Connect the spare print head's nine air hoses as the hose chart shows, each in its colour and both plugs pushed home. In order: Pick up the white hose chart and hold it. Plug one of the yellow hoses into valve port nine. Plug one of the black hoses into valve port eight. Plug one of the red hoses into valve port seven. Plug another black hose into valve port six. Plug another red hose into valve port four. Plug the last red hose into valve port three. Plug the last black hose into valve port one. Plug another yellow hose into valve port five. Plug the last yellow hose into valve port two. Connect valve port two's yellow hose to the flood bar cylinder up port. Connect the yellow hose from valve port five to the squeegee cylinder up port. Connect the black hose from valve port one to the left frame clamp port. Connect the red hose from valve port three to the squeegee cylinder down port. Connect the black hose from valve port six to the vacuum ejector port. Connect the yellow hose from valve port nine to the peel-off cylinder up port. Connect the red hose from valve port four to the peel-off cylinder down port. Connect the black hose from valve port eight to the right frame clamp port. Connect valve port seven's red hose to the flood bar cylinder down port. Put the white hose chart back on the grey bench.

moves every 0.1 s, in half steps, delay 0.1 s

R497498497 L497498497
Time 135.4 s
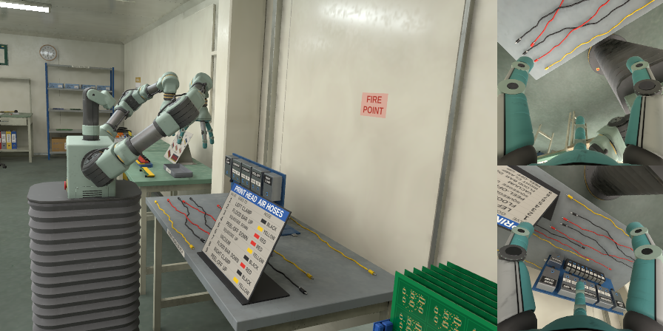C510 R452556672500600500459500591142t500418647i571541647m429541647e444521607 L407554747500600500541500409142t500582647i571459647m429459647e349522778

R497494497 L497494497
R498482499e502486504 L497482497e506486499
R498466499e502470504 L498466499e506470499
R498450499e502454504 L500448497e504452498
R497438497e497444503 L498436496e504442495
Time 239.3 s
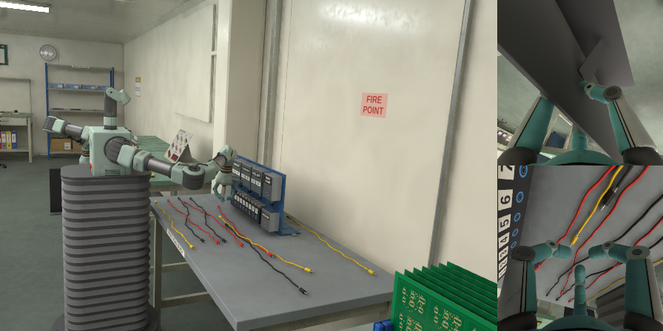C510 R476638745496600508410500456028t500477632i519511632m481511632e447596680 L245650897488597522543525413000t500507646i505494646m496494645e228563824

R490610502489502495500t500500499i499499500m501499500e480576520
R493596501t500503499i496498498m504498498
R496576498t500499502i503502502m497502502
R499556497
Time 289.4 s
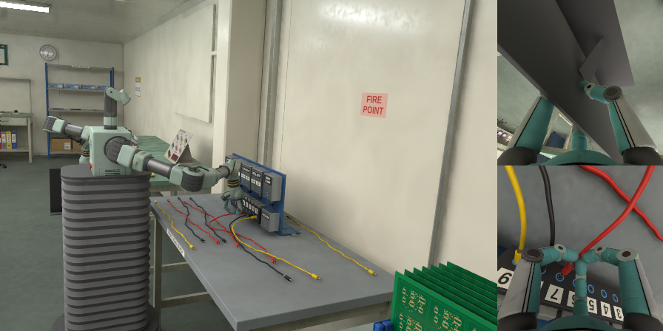C510 R494652741514599508454500589004t500488633i509507631m494505633e446597678 L245650897488597522543525413000t500507646i505494646m496494645e228563824

R510502502
R509502504
R510502502
R507500503
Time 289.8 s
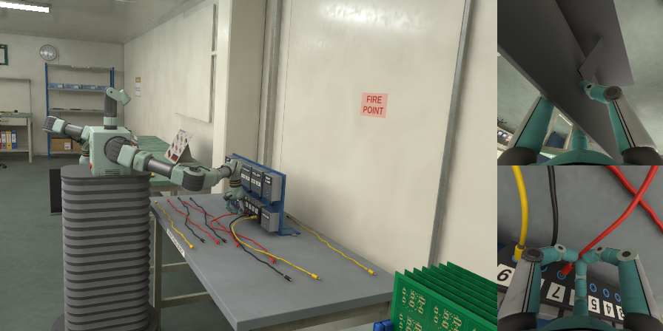C510 R496652742514599508453500588004t500488633i509507631m494505633e447597681 L245650897488597522543525413000t500507646i505494646m496494645e228563824

R508500501
R508498501
R511496500i497496498
R511496500t500506496i496496496m507495494
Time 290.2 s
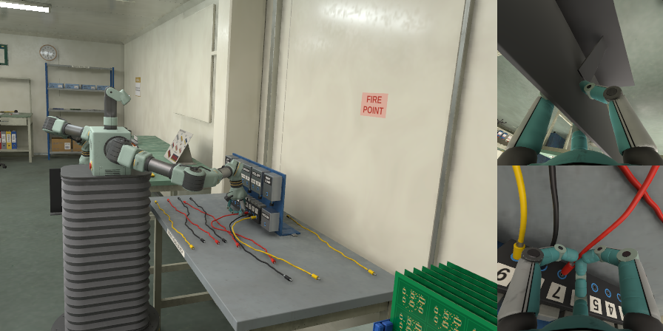C510 R497653743514599508453500588004t500488633i509507631m494505633e447597682 L245650897488597522543525413000t500507646i505494646m496494645e228563824

Rt500507496i495495496m508494494
R506496501t500508495i493494495m509493493
Rt500509495i493494495m509493492
Rt500509494i492493494m510492491
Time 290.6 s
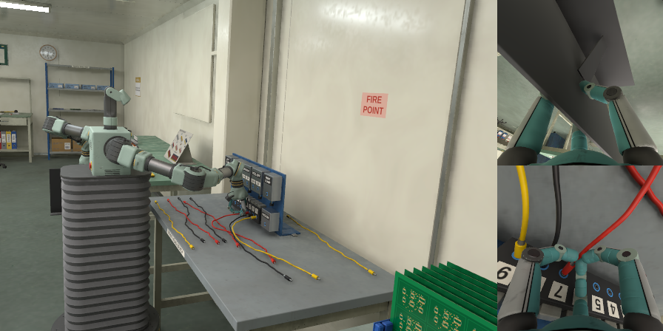C510 R498653743514599508453500588004t500488633i509507631m495505633e447597683 L245650897488597522543525413000t500507646i505494646m496494645e228563824

hold
hold
R504498500506500492500t500514490i486490488m516489484
R504498500511500481500t500519486i481487481m521486477
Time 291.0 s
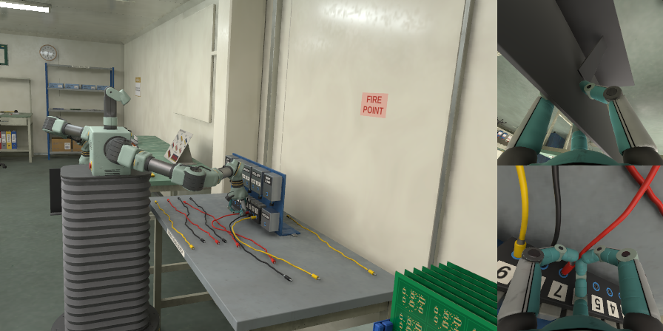C510 R498653743514599508453500588003t500489633i508507631m495505633e447597683 L245650897488597522543525413000t500507646i505494646m496494645e228563824

R505498498512500473500t500519485i481487481m522486476
R503498497514500469500i481487481
R505498498515500467500m522485476
R506498501516500470500
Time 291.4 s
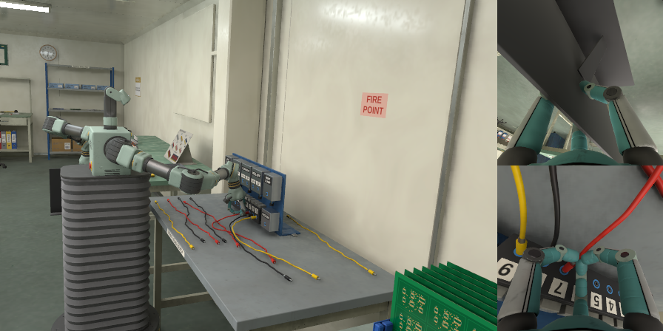C510 R499653743529595514453501588002t500490633i507506631m495505633e444601675 L245650897488597523543525413000t500507646i505494646m496494645e228563824

R508498501512500479500
R512496503
R515496505
R519496506
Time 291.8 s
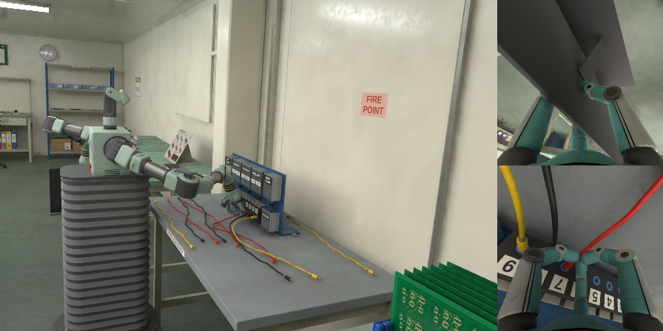C510 R499653744539590519453501588002t500490633i507507631m495505632e442603672 L245650897488597523543525413000t500507646i505494646m496494645e228563824

R521496507
R522494505
R517496506
hold
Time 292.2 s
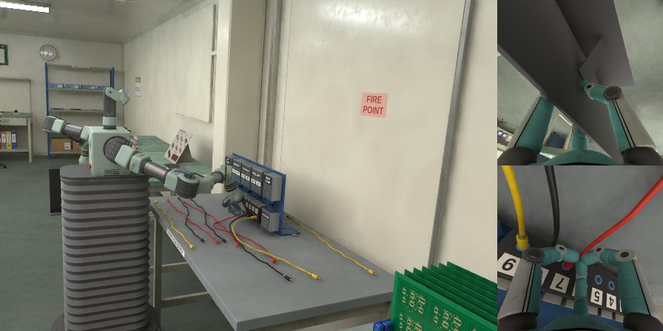C510 R501653744539590519453501588002t500490632i507507630m495505632e442603673 L245650897488597523543525413000t500507646i505494646m496494645e228563824

hold
hold
R508498501t500516488i484488484m519487480
R503498499t500506494i493493493m508493490
R503498499t500495499i506501500m493502498
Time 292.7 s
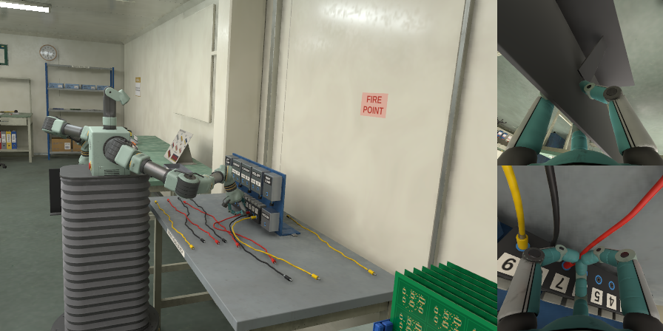C510 R501653744539590519453501588002t500490632i507507630m495505632e442603673 L245650897488597523543525413000t500507646i505494646m496494645e228563824

Rt500491500i511503502m488505500
Rt500491501i512504504m486506502
Rt500492501i511504504
Rt500494501i504502501m497502500
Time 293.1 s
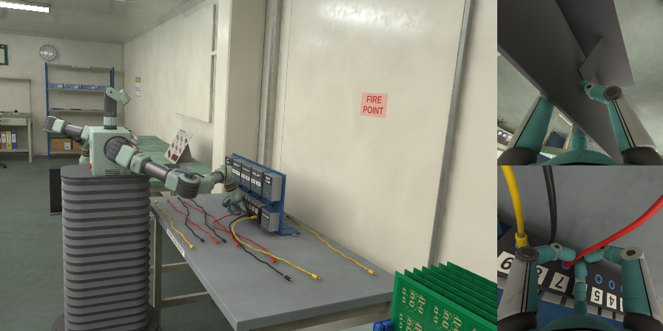C510 R501653745539590520453501588018t500483632i515509631m486508632e442603673 L245650897488597522543525413000t500507646i505494646m496494645e228563824

Rt500495502i500501500
Ri498500500m501500500
Rt500496502
Rt500496502
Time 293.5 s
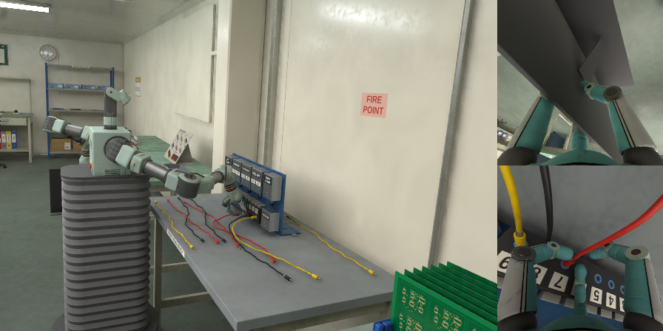C510 R501653745539590520453501588025t500480632i518511633m482510632e442603673 L245650897488597522543525413000t500507646i505494646m496494645e228563824

R498490490
R491474487
R476456480499500502500t500491502i504502500m496502500
R459444475498500505500t500494501
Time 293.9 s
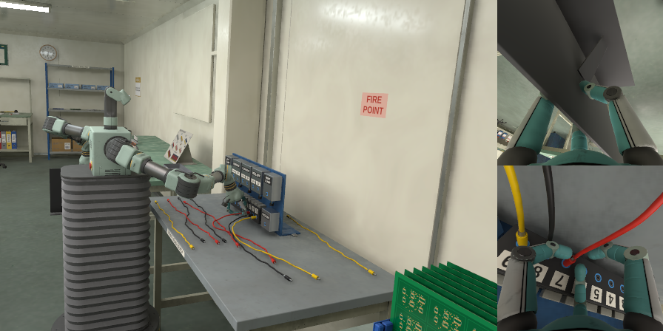C510 R500651745540590520453501588026t500477633i518510633m483510633e442602672 L245650897488597522543525413000t500507646i505494646m496494645e228563824

R438438472494498513500t500499499
R419436470492496518500t500503499m498501500
R408440485490488522500t500503499
R407452513491478520500
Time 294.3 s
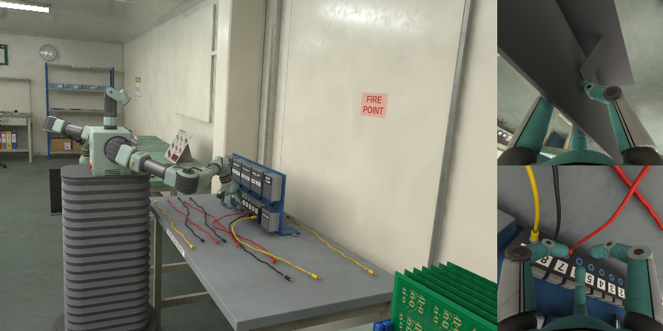C510 R489640740533593517452501588034t500474633i521512633m479512633e442593665 L245650897488597522543525413000t500507646i505494646m496494645e228563824

R413466546493466516500
R425480569492460512500
R435488581494456508500
R442494586495456506500
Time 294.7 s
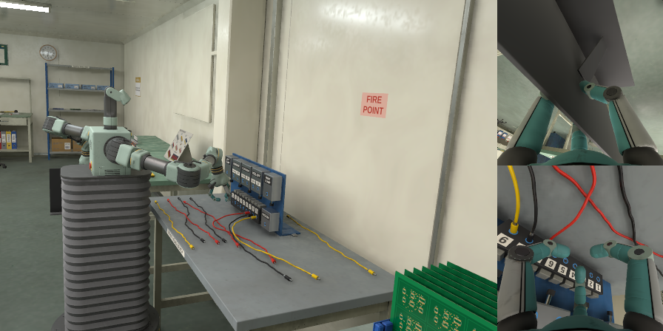C510 R476635746523596517439500579034t500475633i521512633m478513633e444590669 L245650897488597522543525413000t500507646i505494646m496494645e228563824

R444494586496456505500
R444494586497456503500
R444494586497456503500
R445494587497456503500e515508588
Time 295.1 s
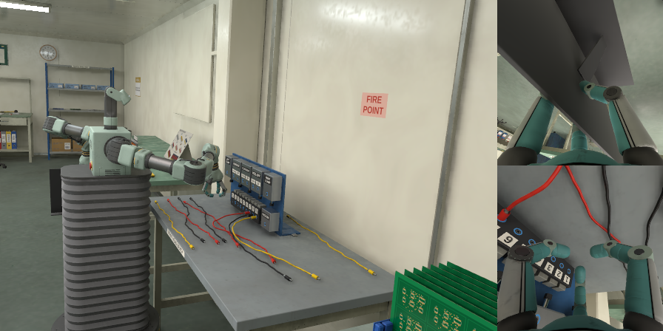C510 R466634762515597519420500560034t500475633i521512633m478513633e448590682 L245650897488597522543525413000t500507646i505494646m496494645e228563824

R445494587497456503500
R444494586497456503500
R444494586497456503500
R444494586497456503500
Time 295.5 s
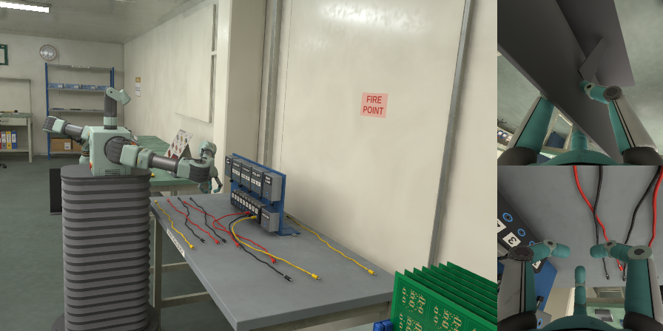C510 R455634779507598520406500534034t500475633i521512633m478513633e451590701 L245650897488597522543525413000t500507646i505494646m496494645e228563824

R445494587497456501500
R443494588496456500500
R443494588496458500500e485502605
R443494588496458500500e479504609
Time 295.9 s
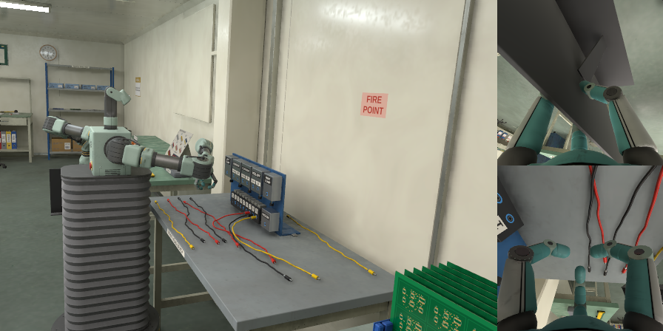C510 R446633793502598518401500512034t500475633i521512633m478513633e450590713 L245650897488597522543525413000t500507646i505494646m496494645e228563824

R444494586496456500500
R444494586496456498500
R444492586496456498500
R444494585496458498500
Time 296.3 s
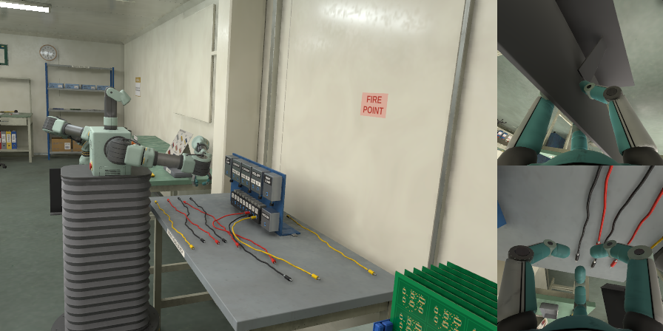C510 R435633811497599514402500482034t500475633i521512633m478513633e445590736 L245650897488597522543525413000t500507646i505494646m496494645e228563824

R449494580496460498500
R455494570498466499500
R466494551499474497500
R480496524501486498500
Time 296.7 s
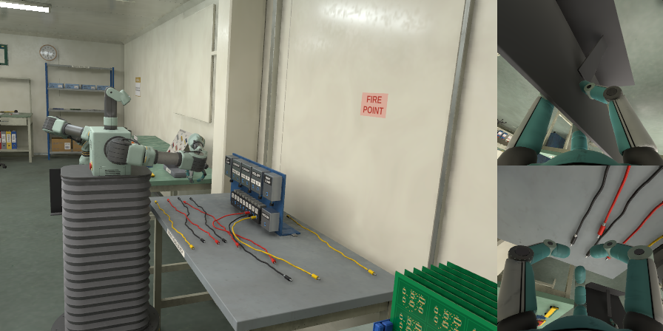C510 R427632824495599511407499462034t500475633i521512633m478513633e440589748 L245650897488597522543525413000t500507646i505494646m496494645e228563824

R492496507
hold
hold
hold
